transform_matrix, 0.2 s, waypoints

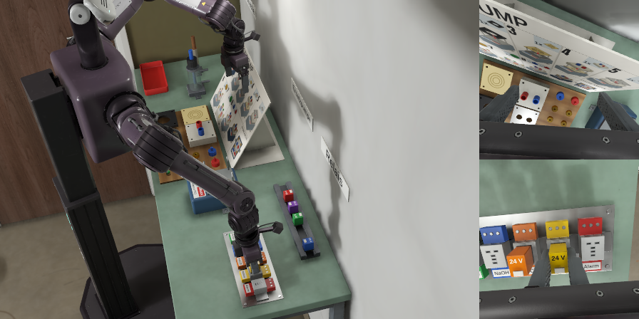R 242 -543 57, 8 -2 -100, -28 -96 0, 21. L 512 25 267, 0 0 -100, 0 -100 0, 110. Base. Camera -223 -1525 1451, 31 67 -67, 88 -48 -7
right matrix: 0.958 -0.276 0.077 0.242 -0.275 -0.961 -0.021 -0.543 0.080 -0.001 -0.997 0.057; gripper: 0.021
left matrix: 1.000 0.000 -0.001 0.512 0.000 -1.000 0.002 0.025 -0.001 -0.002 -1.000 0.267; gripper: 0.110
base: 0.000 0.000 0.000

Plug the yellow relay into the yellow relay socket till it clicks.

right matrix: 0.957 -0.277 0.081 0.242 -0.276 -0.961 -0.025 -0.543 0.085 0.001 -0.996 0.057; gripper: 0.029
left matrix: 1.000 -0.001 0.000 0.512 -0.001 -1.000 0.001 0.025 0.000 -0.001 -1.000 0.268
